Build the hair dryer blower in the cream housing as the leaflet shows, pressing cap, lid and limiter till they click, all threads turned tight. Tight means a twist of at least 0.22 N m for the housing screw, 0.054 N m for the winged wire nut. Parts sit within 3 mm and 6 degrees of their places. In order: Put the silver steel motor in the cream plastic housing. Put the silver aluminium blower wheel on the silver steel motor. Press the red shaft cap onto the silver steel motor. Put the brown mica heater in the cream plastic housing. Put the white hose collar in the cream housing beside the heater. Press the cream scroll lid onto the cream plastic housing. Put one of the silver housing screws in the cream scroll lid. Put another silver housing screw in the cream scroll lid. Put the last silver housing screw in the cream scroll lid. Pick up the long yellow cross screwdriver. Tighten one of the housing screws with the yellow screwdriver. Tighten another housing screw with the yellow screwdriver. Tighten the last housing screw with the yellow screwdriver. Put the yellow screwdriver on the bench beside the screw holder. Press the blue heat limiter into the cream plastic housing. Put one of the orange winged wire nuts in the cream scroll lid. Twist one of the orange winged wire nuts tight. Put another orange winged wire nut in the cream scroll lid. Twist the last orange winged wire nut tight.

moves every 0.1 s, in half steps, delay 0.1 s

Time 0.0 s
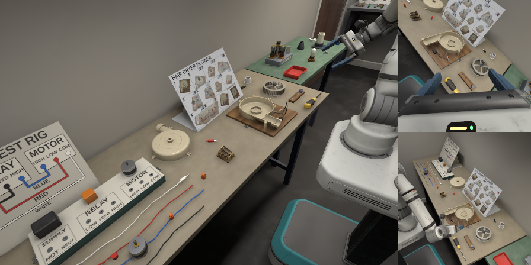C540 R642612502424563516490465593110e656515429

hold
B498500503
B492500512
B484500527
B477499543
R501500498 B470499559
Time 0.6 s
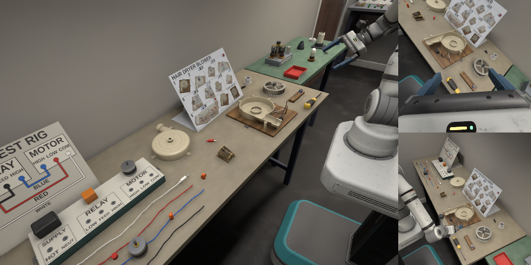C540 R643612500423563514488465593110e658515427

R496500499 B463498574
B457497587
B453496597
R498500499 B451495606
B448492613
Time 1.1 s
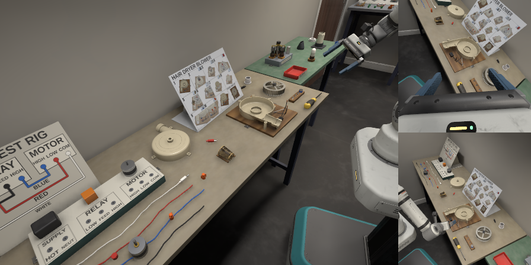C540 R639612485422563499470465589110e668515417

R502500501 B448491613
B452493607
B455491601
R494500498 B455486582
B461489564
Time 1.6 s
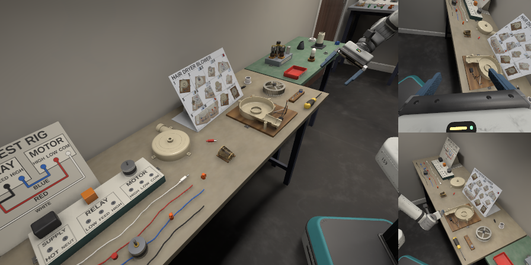C540 R629611459427563473442465573110e680515406

R503500503 B472493545
B479490525
R503502510 B486487509
B494488502
B502488501
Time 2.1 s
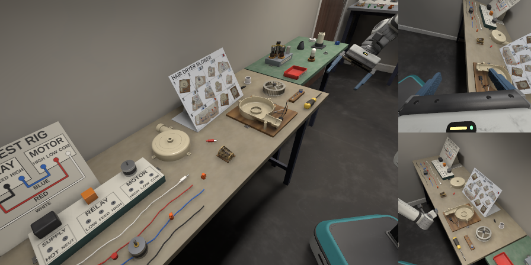C540 R633612449431562463433465565110e690515401

B510488506
B518488517
B526489532
B534490547
B540492561
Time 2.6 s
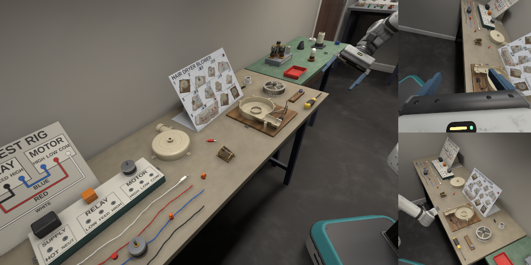C540 R624611448431563464433465565110e684515401

R498500499 B546493572
B551495581
R497500497 B554497588
B556498592
B558500594
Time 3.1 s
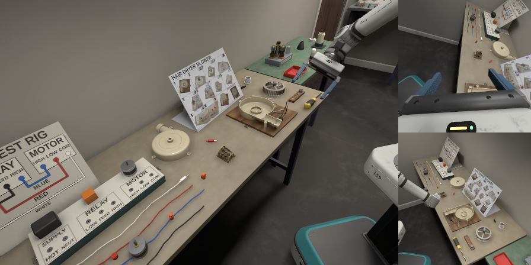C540 R591612434436563456426465557110e657515395

B558502594
B555502592
B552504589
B549506581
B543505571
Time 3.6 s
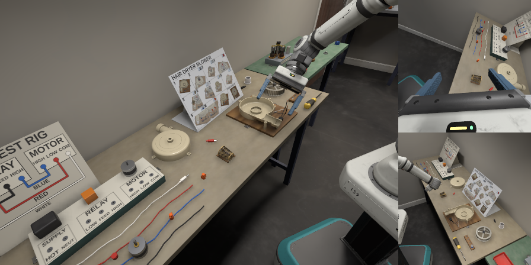C540 R553612409445563444417465542110e625515382

B536506561
B530507547
B522508533
R502500501 B513508520
B506509507
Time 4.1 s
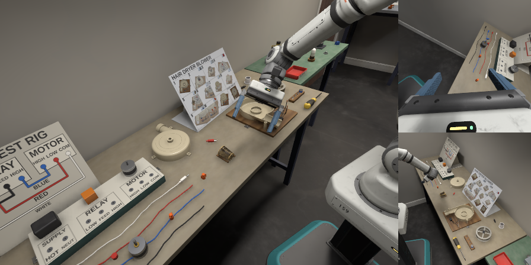C540 R532612387454563437411465530110e606515371

R502498505 B501509493
R502498501 B500509481
B500509466
B500509450
B499509435
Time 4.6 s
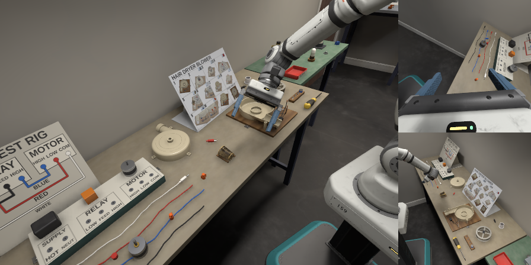C540 R533612391452563438412465532110e605515371

R501500503 B499509422
B498509411
R501500503 B499509399
B498510390
R502500501500502500500 B498510385
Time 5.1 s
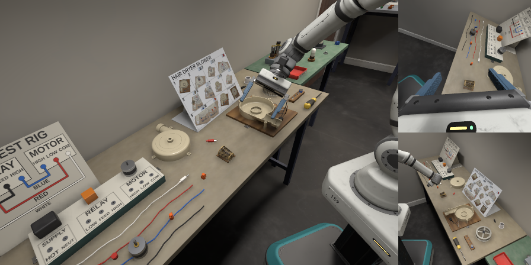C540 R543612412441563449420465549110e609515377

B498509382
B499508378
R496502505 B499510377
B497512380
B501507388
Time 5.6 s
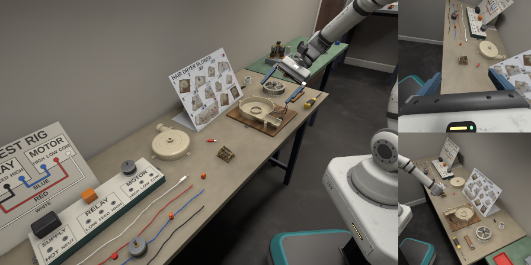C540 R566612437429563469438465570110e619515384

B503508391
R494504504 B500513408
R505494487 B501512417
B503509430
B501512442
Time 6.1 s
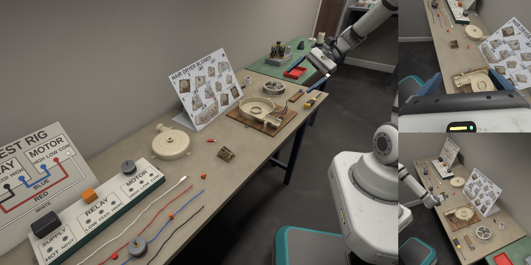C540 R592611454423563489459464584110e629515390

R499498496500498500500 B500514458
B502512473
R494504506
hold
hold
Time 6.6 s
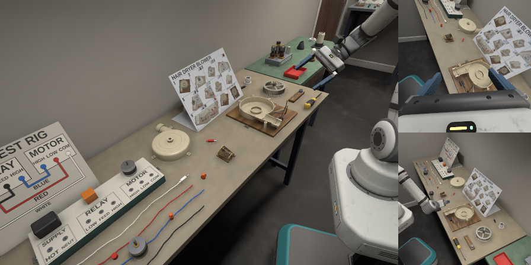C540 R600612459422563494465465587110e634515391

hold
hold
hold
hold
hold
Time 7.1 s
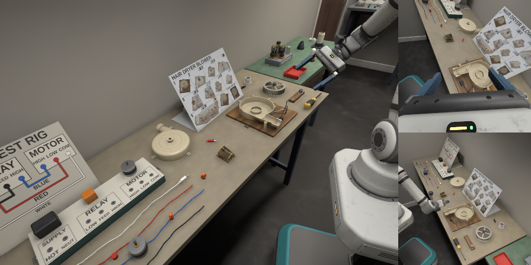C540 R601612458422563495466465587110e634515391

hold
hold
R479504482500500500460 B500500500
R453510463500498500500
R428516438498496499500
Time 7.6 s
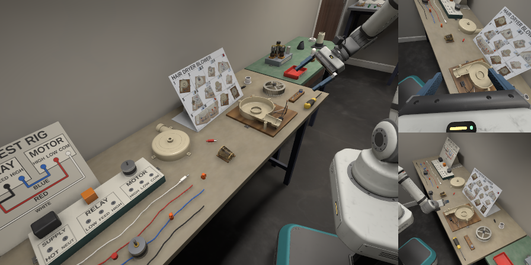C540 R598612456422563495466465587103e634514390

R409520427496494499500
R401524420494488498500
R404522417494484498500
R404522415492484497500
R402522416492482497500
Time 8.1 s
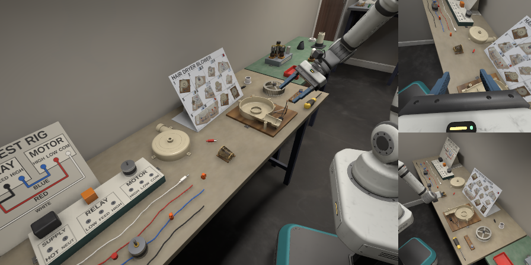C540 R574618436424564485457469585070e626512383

R402522416492482497500
R404522417492482497500
R404520415492482497500
R402520414492480497500
R402522416492480497500
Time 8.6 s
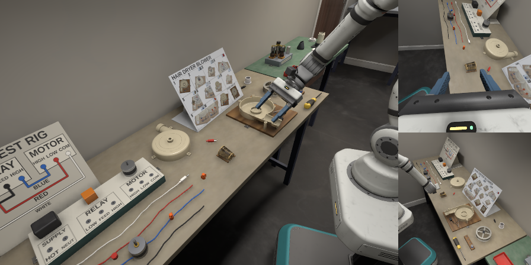C540 R549624414430565469443476579070e617512381

R403522418491482497500
R403522418491482497500
R403520418492482499500
R404522417492482499500
R402520416492482497500
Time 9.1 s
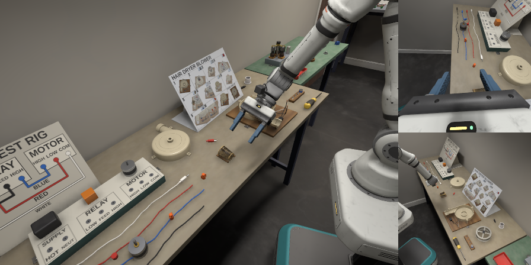C540 R523630393439564453430483569070e601516384

R401520418492482497500
R401520418492482497500
R403522418491482497500
R403522418491482497500
R403522418492482499500
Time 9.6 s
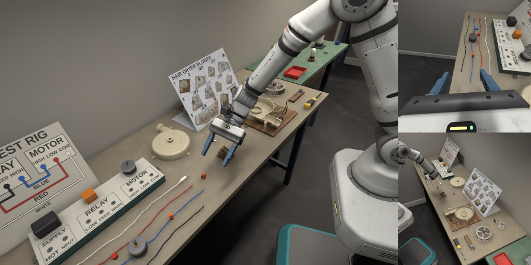C540 R498635371450562440419490558070e581524382

R403520418492482499500
R403520418492482497500
R401522418492482497500
R401522418491482497500
R403522418491482497500
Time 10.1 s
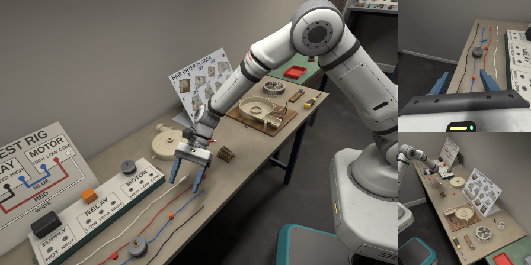C540 R473641350462559428410496544070e560538376

R404524421492484499500
R404528421494486500500
R412534424496490499500
R422538431496494499500
R442538447
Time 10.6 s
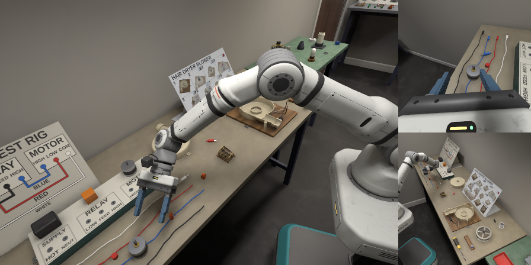C540 R449648329474555421405500532070e541560368

R464536464
R483522482
hold
hold
hold
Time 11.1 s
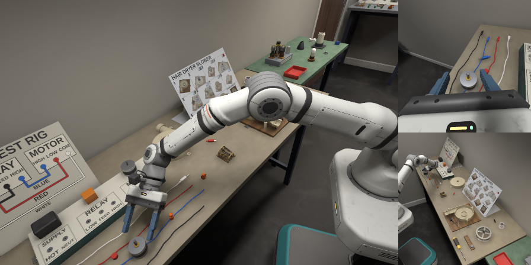C540 R442654323474555420405500531070e535571364

R494510498
R489524496500502500500
R486538491500504500500
R487544489499504502500
R491542489
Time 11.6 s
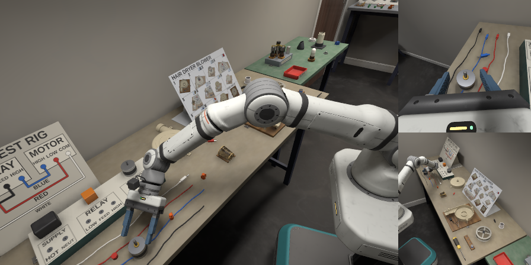C540 R440660321472554421406500533070e534575363

R495538490
R498526493
R499518496
hold
hold
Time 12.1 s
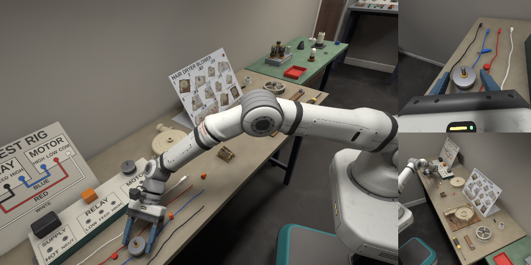C540 R439668319472554421406500534070e532582362

hold
R500500500500500500460
R500500500500500500460
R500500500500500500460
R502500501500500500460
R500500500500500500460
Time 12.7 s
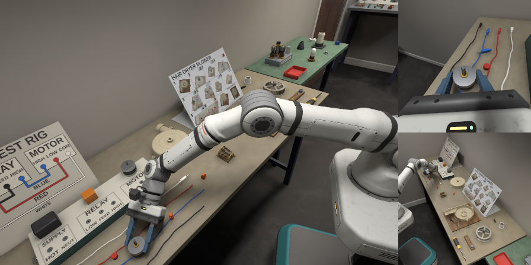C540 R439668319472554421406500534052e532582362

R500500500500500500490
R500500500500500500490
R500500500500500500490
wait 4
R505480504
R511460512501502498500
R528440537501506496500
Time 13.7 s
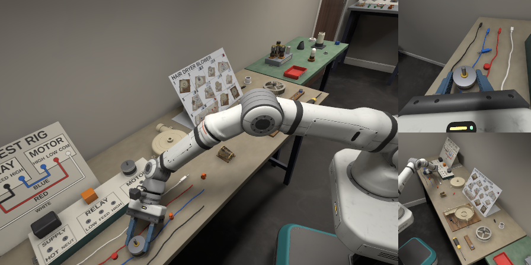C540 R439666320472554421406500534052e532581362

R550440565501510492500
R565452588498512489500
R573470597498514489500
R576484600498514489500
R576490600498514489500
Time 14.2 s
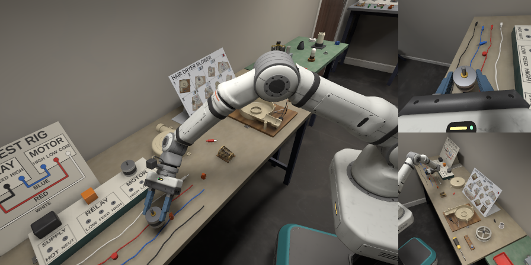C540 R454655339468557424410507544052e541562371

R576494600498514489500
R576496600497516490500
R576494600496516492500
R575494602496518492500
R575496602498518493500
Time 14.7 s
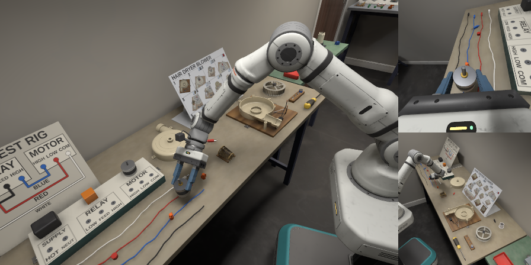C540 R473654365462557427418516556052e551550385

R575496602498518495500
R573494601497520497500
R573494603497522497500
R573494603498522499500
R575496604498522499500
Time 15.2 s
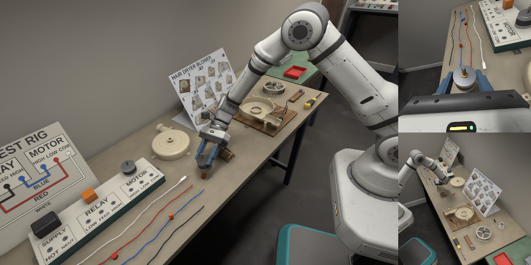C540 R493653391451558434431521569052e564543398

R575496604498524499500
R573496603499524502500
R573494603501524503500
R573494603501524503500
R574494605503524503500
